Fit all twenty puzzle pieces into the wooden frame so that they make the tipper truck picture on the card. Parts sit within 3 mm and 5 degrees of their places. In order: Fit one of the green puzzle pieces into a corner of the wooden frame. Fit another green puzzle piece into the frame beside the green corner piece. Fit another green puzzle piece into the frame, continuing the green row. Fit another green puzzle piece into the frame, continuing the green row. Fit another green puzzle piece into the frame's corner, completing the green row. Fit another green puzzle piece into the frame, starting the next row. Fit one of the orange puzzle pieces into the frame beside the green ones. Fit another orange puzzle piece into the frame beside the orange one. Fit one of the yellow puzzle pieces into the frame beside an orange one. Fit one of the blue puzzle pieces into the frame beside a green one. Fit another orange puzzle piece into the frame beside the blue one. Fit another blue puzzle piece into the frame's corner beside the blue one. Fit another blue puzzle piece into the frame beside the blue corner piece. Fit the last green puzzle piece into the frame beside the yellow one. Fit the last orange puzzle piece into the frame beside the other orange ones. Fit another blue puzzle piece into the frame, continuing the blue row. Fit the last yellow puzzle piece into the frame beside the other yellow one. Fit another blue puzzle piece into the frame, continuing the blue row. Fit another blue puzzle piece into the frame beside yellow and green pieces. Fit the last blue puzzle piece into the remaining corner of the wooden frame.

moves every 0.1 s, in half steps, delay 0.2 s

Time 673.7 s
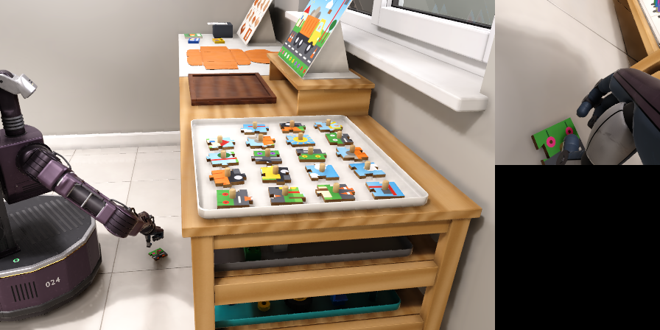C525 R406776625499600499530501595012t514522590i515557592m505537562r492534556l482533550e401697546

R518496499500516498500
R508500499500510498500
R502500500
hold
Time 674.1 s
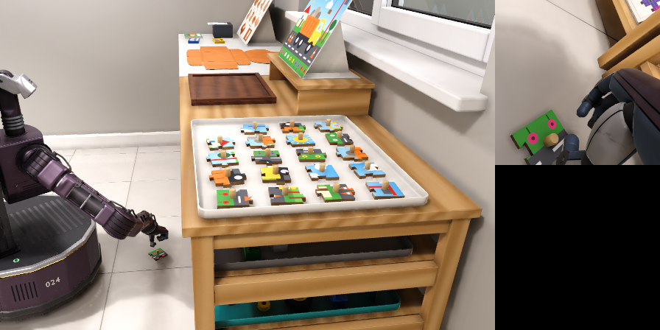C525 R411775625500600500544500590012t514522590i515557592m505537562r492534556l482533550e400698545

hold
hold
R500524498
R500544498
R498546498
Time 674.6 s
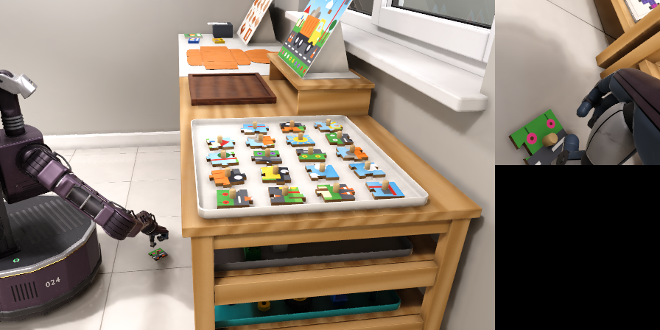C525 R411776625500600500545500589012t514522590i515557592m505537562r492534556l482533550e399698545

R500530500t500502500i500499500
R500526500t500503499i500497499m500500499r500500499l500500499
R500526500500500500500t500504500i500495500m500500501l500499500
R500520500t500504500i500495500l500499500
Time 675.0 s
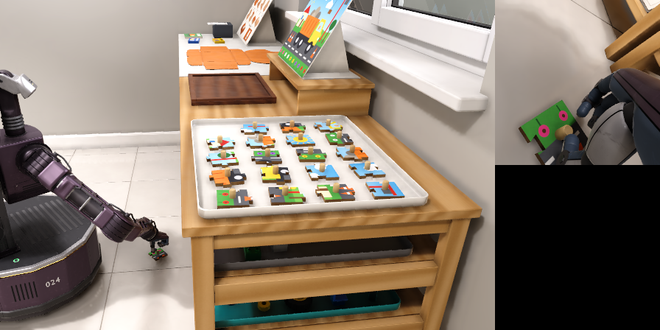C525 R411783624500600500545500589012t514522590i515557592m505537562r492534556l482533550e397702548

R500512500i500495500m500500501l500500501
Ri500495500
Rt500502500i500495500r500500501
Rt500498500i500499500
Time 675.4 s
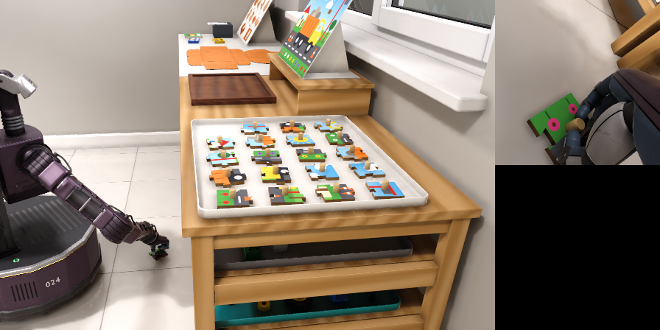C525 R411788624500600500545500589005t514527590i515551592m505536563r492534555l482532550e396705549

Rt500500499i500498498m500500499r500500499l500500499
Rt501502498i501497497m500500497r500500497l501500498
R500490500
R500474500500498500500t501504499i501496499m500500497r500500497l501500498e514480493
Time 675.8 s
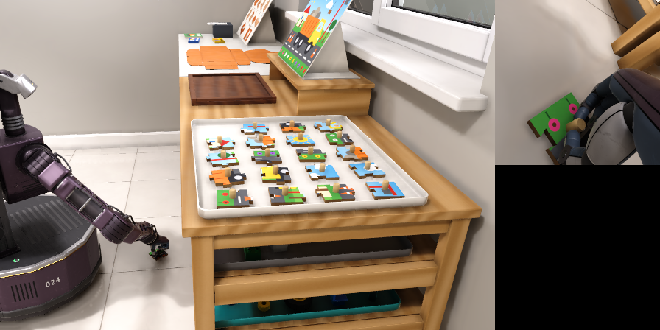C525 R411788624500600500545500589004t514526590i515549592m505536563r492534556l482533550e396705549

R500452500500496500500m500500497l500500498e523466485
R500432500500492500500r500500498l500500498
R498420502500484500500t500504499i500496499m500500497r500500498l500500498
R496416504500474500500r500500498
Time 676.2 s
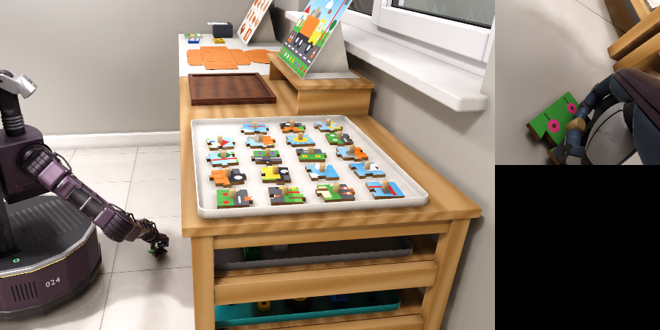C525 R411783624500600500544500590002t515527590i516548591m505537559r492534552l483533548e398701548

R491416509500468502500m500500498r500501498l500501498
R487416513500468502500
R483414519500468502500
R479418523500466500500m500501499r499501499l500501499
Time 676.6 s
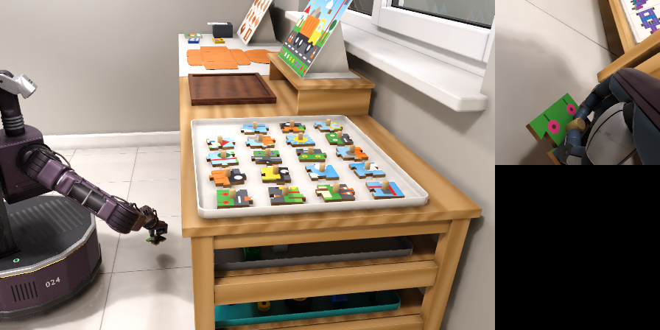C525 R410767625500600500530500596002t514527590i515548592m505537556r492534550l482533545e404690544

R474420528500466500500e523446517
R470420534500466502500e523446523
R466422538500468502500
R461424542500468500500
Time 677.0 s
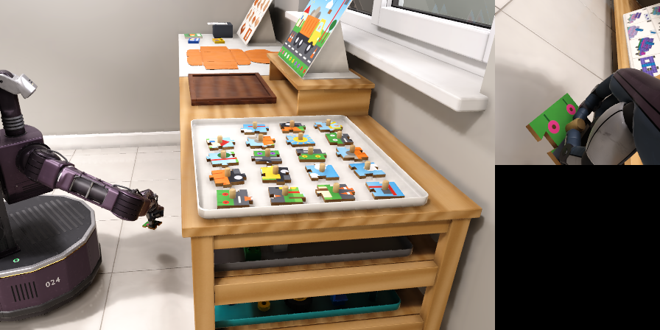C525 R406750630500600500507500600003t514527590i515548592m505537555r491535548l482534544e409679546

R457426545500468500500
R455426551500468502500
R450430555500466502500
R446432559500466500500
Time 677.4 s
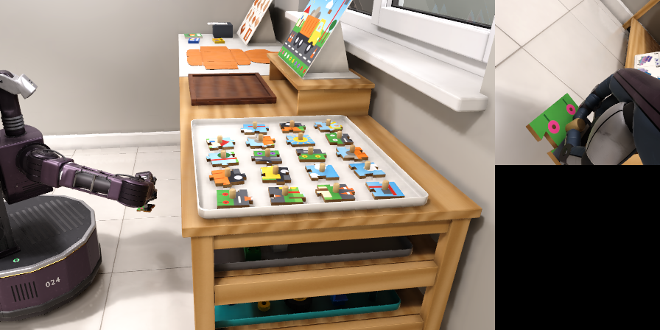C525 R399735638500600500485500599003t514527590i515548592m505538554r491535548l482535544e412671552

R444438559500470500500
R449446553500474500500
R459460544500478500500
R468470534500484500500
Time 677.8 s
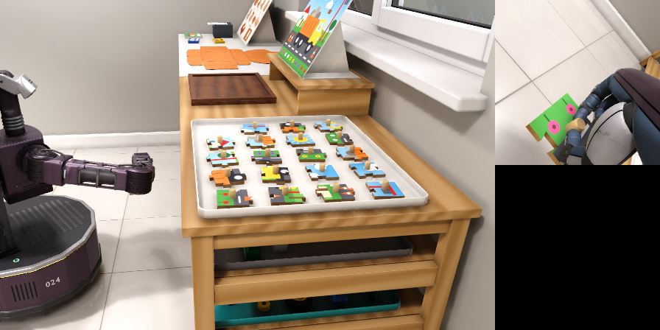C525 R388721649499600500463500593003t514527590i515548592m505538554r491535548l482535544e414666565

R479482523500490502500e498488528
hold
hold
hold
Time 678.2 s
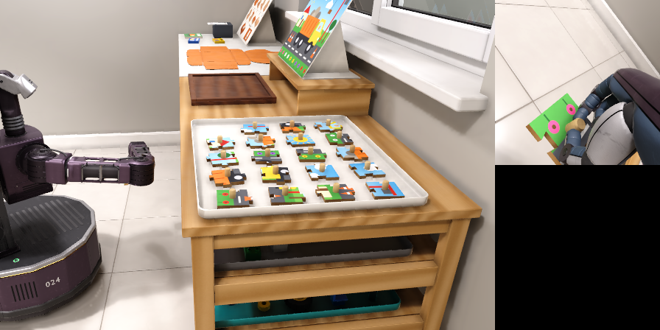C525 R381715656499600500452500587003t514527590i515548592m505538554r491535548l482535544e414663574

hold
R498494500e500494500
R498486500e500486500
R500476500e500476500
R500468500e500468500
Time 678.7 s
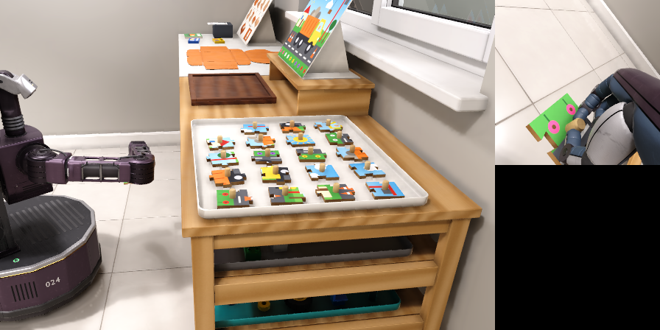C525 R381715656498600500451499587003t514527590i515548592m505538554r491535548l482535544e414663574

R500458500e500462500
R498450500e500458500
R498448500e500454500
R500450500e500452500
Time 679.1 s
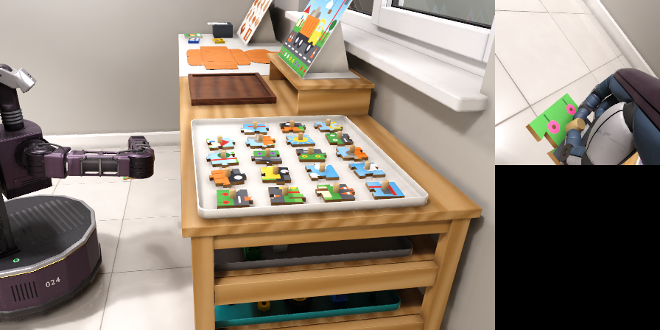C525 R381708656498600500451499587003t514527590i515548592m505538554r491535548l482535544e414656574

R500452500e500454500
R500456500e500456500
R498458500e500458500
R498460500i501495497e500458500
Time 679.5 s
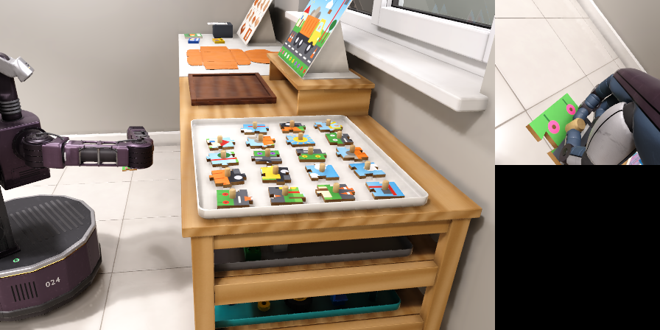C525 R381698656498600500451499587003t514527590i515548592m505538554r491535548l482535544e414647574

R498456500e500458500
R500456500e500458500
R500456502e500460500
R500460500e500460500
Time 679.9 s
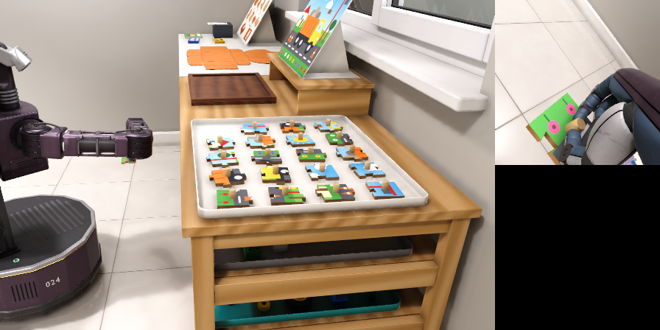C525 R381690656498600500451499587003t514527590i515547592m505538554r491535548l482535544e414638574

R498462500e500462500
R498462500e500462500
R498464500e500464500
R500466500e500466500
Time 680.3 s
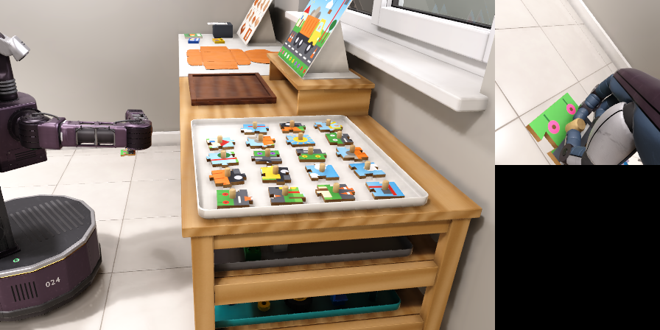C525 R381681656498600500451499587003t514527590i515547592m505538554r491535548l482535544e414630574

R500466500e500468500
R500466502e500468500
R498464500e500466500
R498466500e500466500
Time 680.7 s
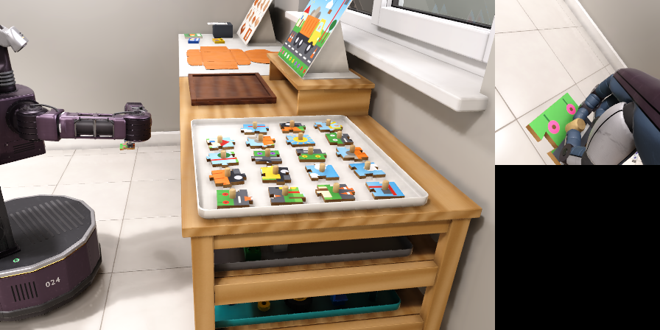C525 R381674656498600500451499587003t514527590i515547592m505538554r491535548l482535544e414623574

R498468500e500468500
R498470500e498470500
R498462500e500462498
R498456500e500458500
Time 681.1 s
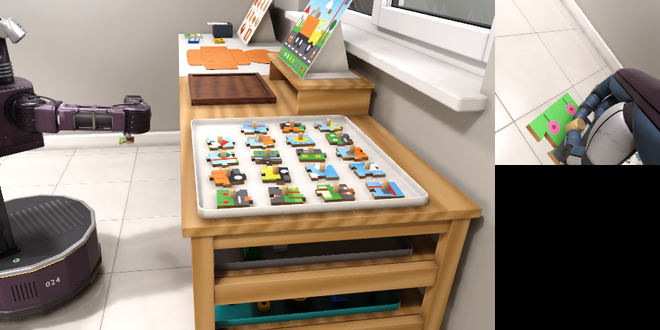C525 R381668656498600500451499587003t514527590i515547592m505538554r491535548l482535544e414617574

R498460500e500462500
R500460500e500462500
R500464500e500464500
R500464500e500466500
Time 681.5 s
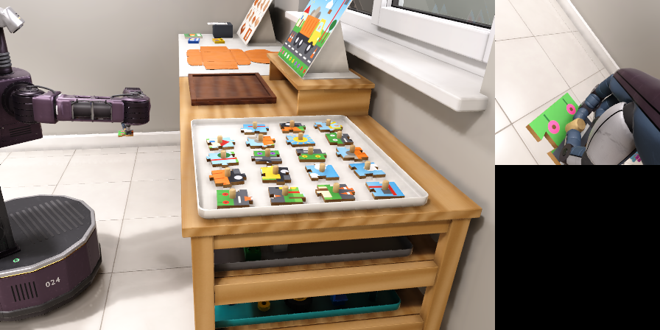C525 R381660656498600500451499587003t514527590i515547592m505538554r491535548l482535544e414609574

R498468500e500468500
R498468500e500468500
R498470500e498468500
R498476502e498472502
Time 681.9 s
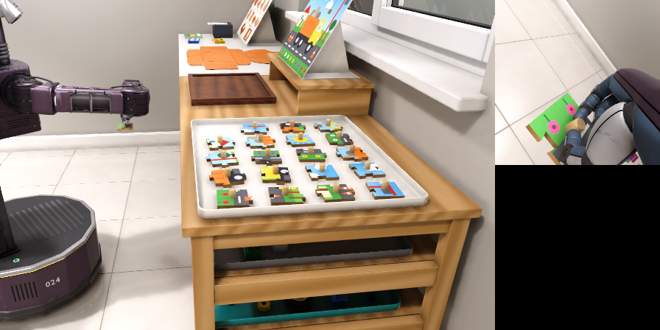C525 R381653656498600500451499587003t514527590i515547592m505538554r491535548l482535544e414602574

R498488502
R498496500
hold
R498496500500500498500
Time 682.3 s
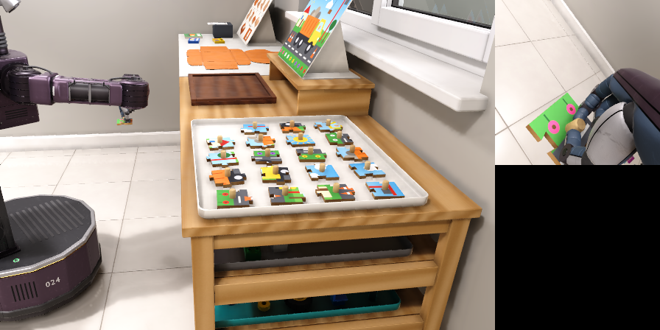C525 R381648657498600500451499587003t514527590i515547592m505538554r491535548l482535544e413597574

hold
hold
hold
R500494500
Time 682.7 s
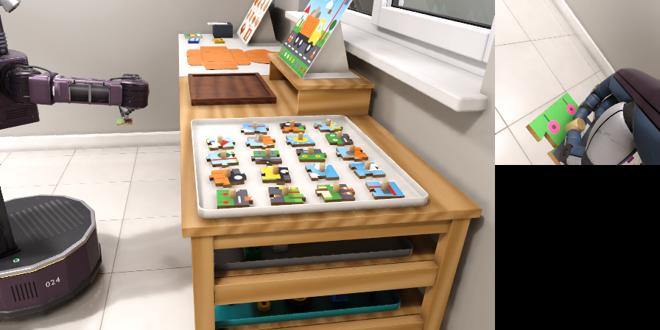C525 R381648656499600500451500587003t514527590i515547592m505538554r491535548l482535544e413597574

R500486500e500486500
R498476500e500476500
R498466500e500466500
R498458500e500460500
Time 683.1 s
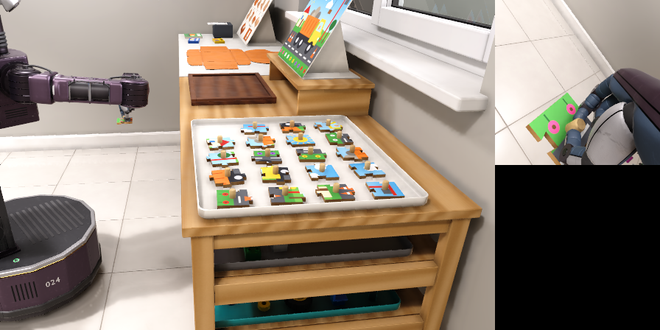C525 R381647656499600500451500587003t514527590i515547592m505538554r491535548l482535544e414596574

R498450500e500452500
R498442500e500446500
R498442500e500446500
R498444500e500450500
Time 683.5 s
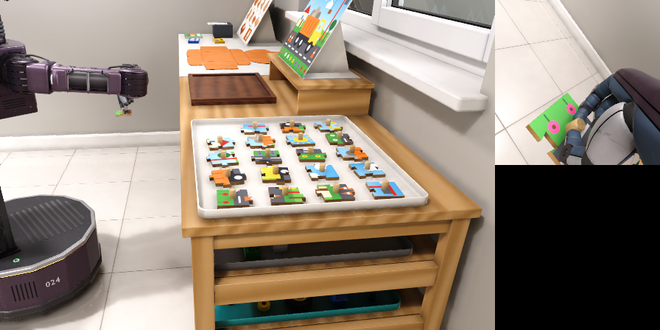C525 R381638656499600500451500587003t514527590i515547592m505538554r491535548l482535544e414588574

R498450500e500454500
R498454500e500454500
R500454500e500454500
R500454502e500456500
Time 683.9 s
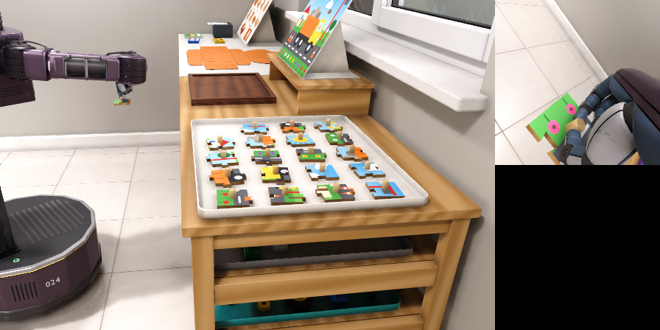C525 R381627656499600500451500587003t514527590i515547592m505538554r491535548l482535544e414577574

R498454500e500456500
R496456500e500458500
R498456500e500458500
R498462500e500462500
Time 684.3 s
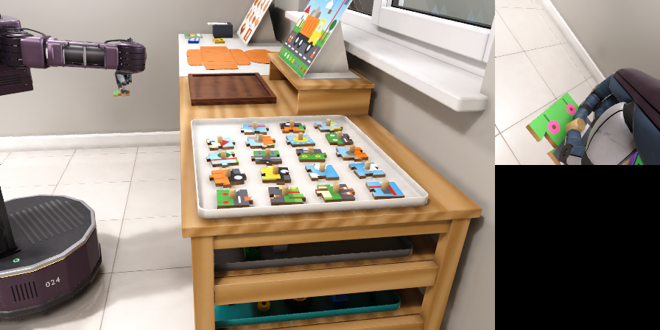C525 R381618656499600500451500587003t514527590i515547592m505538554r491535548l482535544e414568574

R498462500e500462500
R498464500e500464500
R498464500e500464500
R498464500e500466500
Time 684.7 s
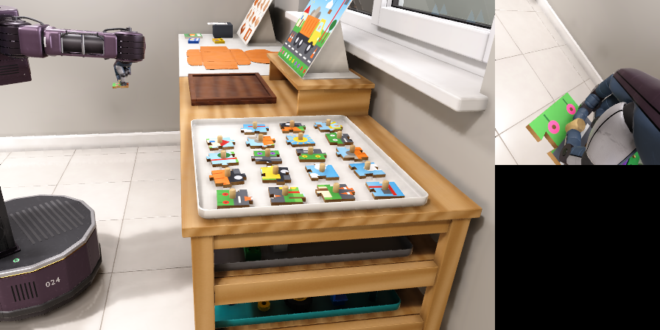C525 R381610656499600500451500587003t514527590i515547592m505538554r491535548l482535544e414560574

R498464502e500466500
R500464502e500464500
R498464500e500462498
R498460500e500460498
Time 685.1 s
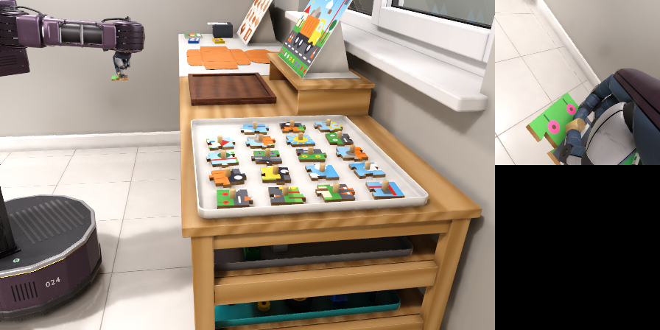C525 R381603656499600500451500587003t514527590i515547592m505538554r491535548l482535544e414553574

R498456500e500458498
R498456500e500458500
R498458500e500460500
R498462500e500462500
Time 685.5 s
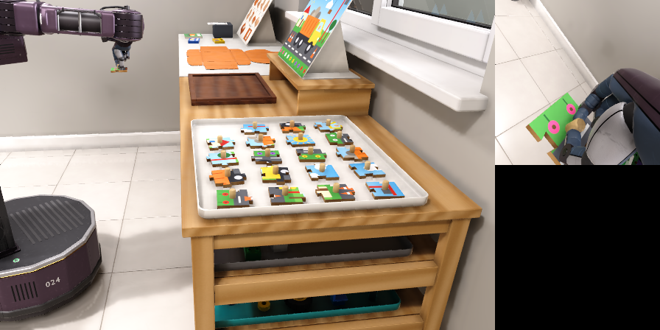C525 R381595656499600500451500587003t514527590i515547592m505538554r491535548l482535544e414545574

R498462500e500462500
R498464500e500464500
R496464500e500466500
R498470502e500470500
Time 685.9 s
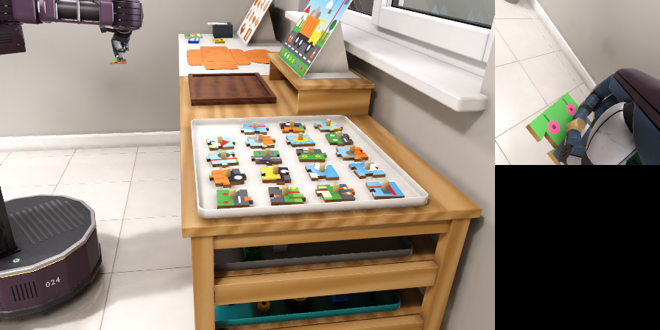C525 R381587656499600500451500587003t514527590i515547592m505538554r491535548l482535544e414537574

R498478502e498474500
Re500482498
hold
hold
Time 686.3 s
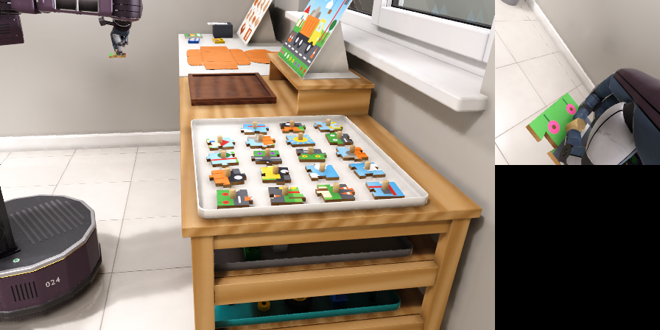C525 R381582657499600500451500587003t514527590i515547592m505538554r491535548l482535544e414531574

hold
hold
B501499500
B505493500
B512485500
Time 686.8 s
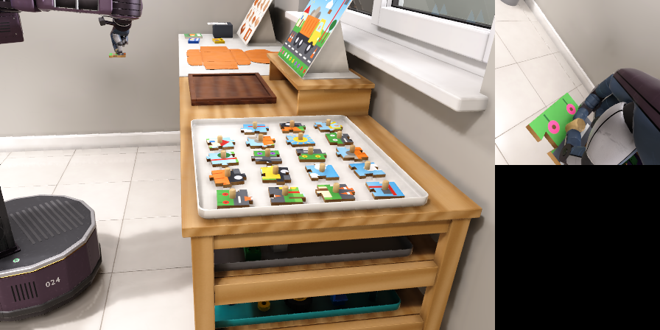C525 R381582657499600500451500587003t514527590i515547592m505538554r491535548l482535544e414530575

B519476501
B525467501
B531459501
B535454500
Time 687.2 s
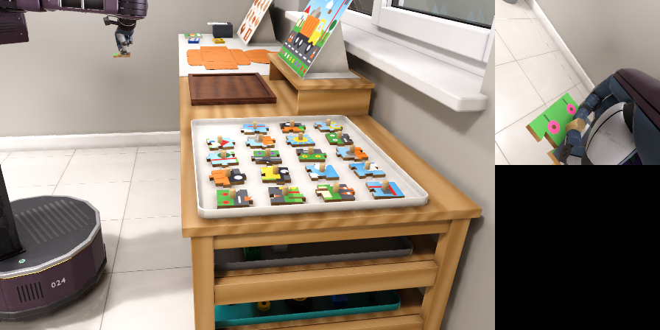C525 R388582655499600500451500587003t514527590i515547592m505538554r491535548l482535544e421530573

B539450501
B541447501
B542445501
B541446501
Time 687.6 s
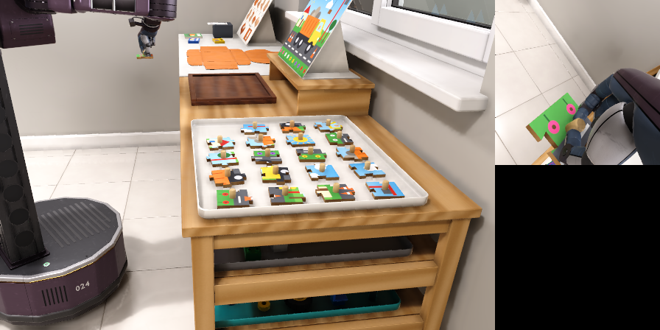C525 R411582652499600500451500587003t514527590i515547592m505538554r491535548l482535544e444530570

B539449501
B537452501
B533457500
R496498500 B528463500
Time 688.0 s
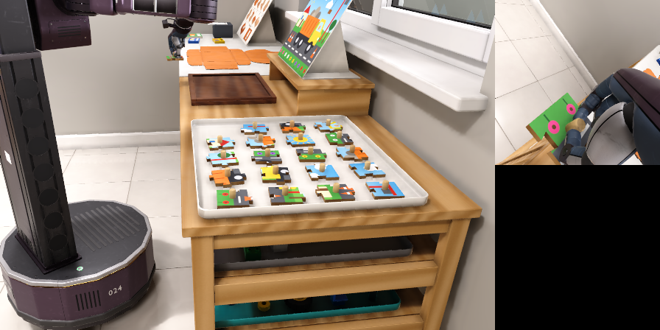C525 R439582647499600500451499587003t514527590i515547592m505538554r491535548l482535544e472530566

B521472501
B515480501
B509489500
hold
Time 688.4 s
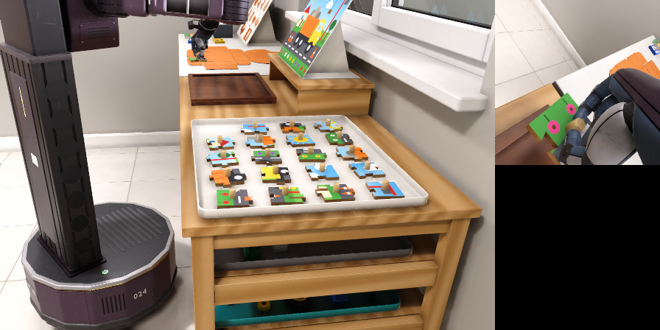C525 R459582644499600500451500587003t514527590i515547592m505538554r491535548l482535544e492530563

hold
hold
hold
hold
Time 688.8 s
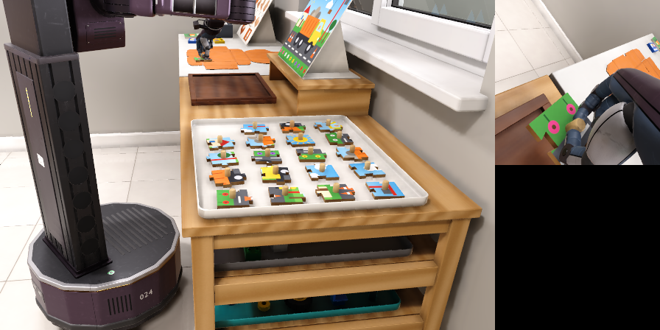C525 R462582644499600500451500587003t514527590i515547592m505538554r491535548l482535544e495530562

R496530500504510502500
R490558499508520504500
R490562497
R494542500
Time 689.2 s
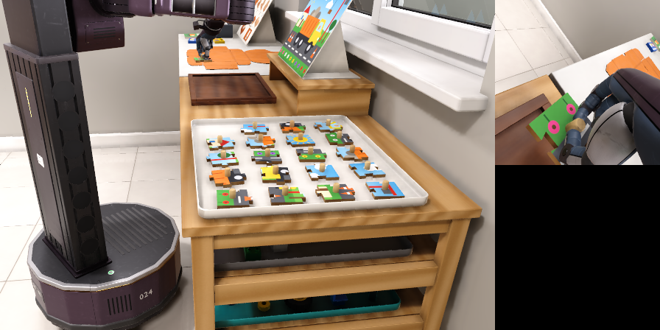C525 R462584644499600501453499588003t514527590i515547592m505538554r491535548l482535544e495531562

R496522500
hold
R498500500
hold
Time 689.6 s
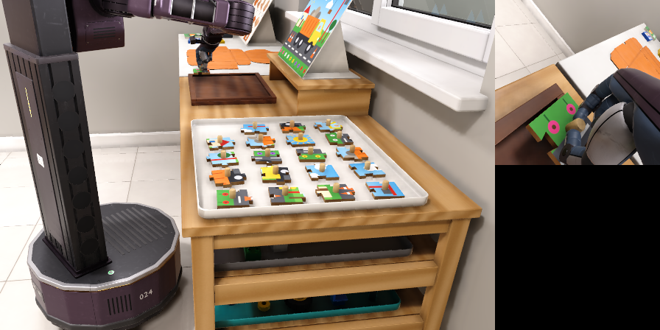C525 R461594644497600503458496591003t514527590i515547592m505538554r491535548l482535544e495537561

R498500502500502500500
hold
R498498500
hold
R498502500
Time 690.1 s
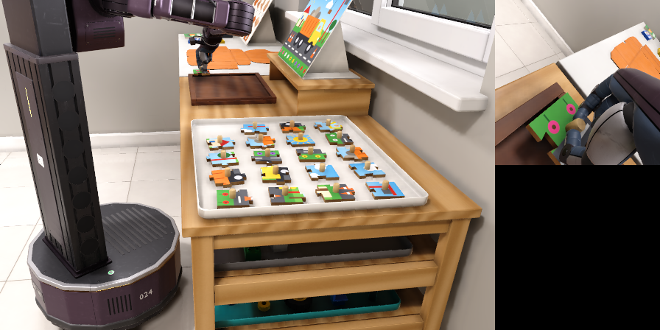C525 R461594644497600503459496591003t514527590i515547592m505538554r491535548l482535544e495537561

R496508500502500498500
R496512502
R496512500
R496512500
R498512500
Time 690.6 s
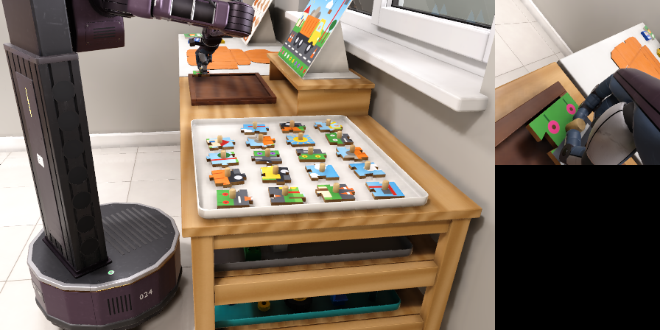C525 R461595644498600504459495591003t514527590i515547592m505538554r491535548l482535544e494538560

R498508502
hold
R498500500
hold
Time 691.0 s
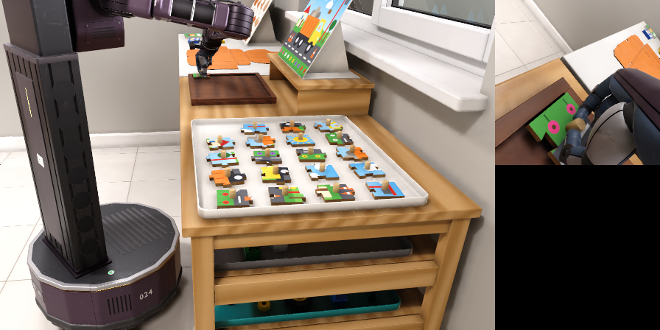C525 R461598644498600504459495591003t514527590i515547592m505538554r491535548l482535544e494539561

hold
R496504502
R494508504t501503499i500497499
Rt500501500i500499500
Rt500499500i500501500
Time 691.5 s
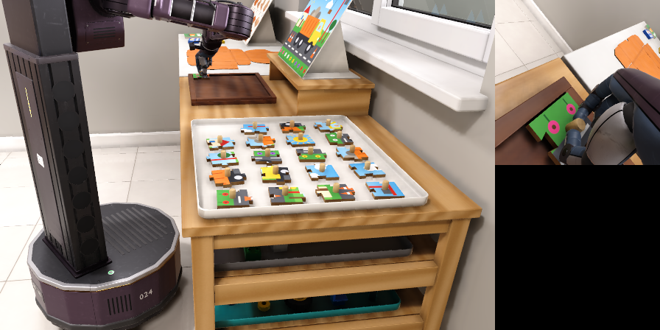C525 R460598644498600504459495591003t514527590i515547592m505538554r491535548l482535544e494540561

Rt500497500i500503500
Rt500495500i500505499
Rt500493501i499509499m500499504r500500502l500499502
R498500500t500498500i499507500m500500505r500500503l500498503
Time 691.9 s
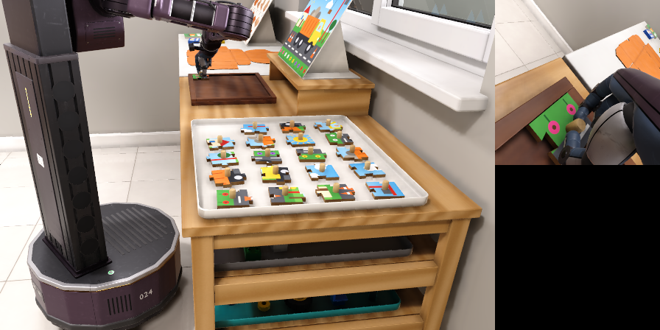C525 R460599644498600504459495591006t514525590i515549592m505538554r491535548l482535544e494540561

Rm500500505r500499503l501498503
Rm500500504r500500502l501499503
Rr500500502
R498498500m500500502
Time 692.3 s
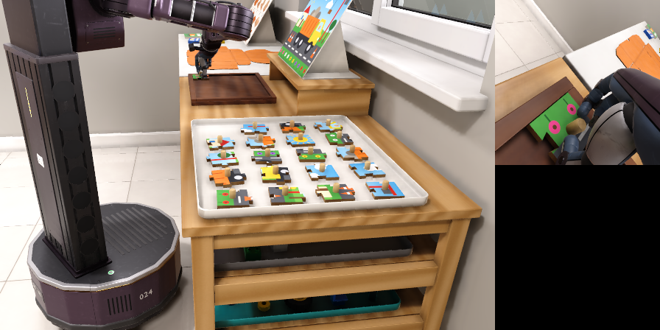C525 R460599644498600504459495591013t514521590i514557591m505537560r491534551l482533547e494540561

R498488500r500500502l500500501
R498474500l500500501
R498460500r500500502l500500501
R498456500
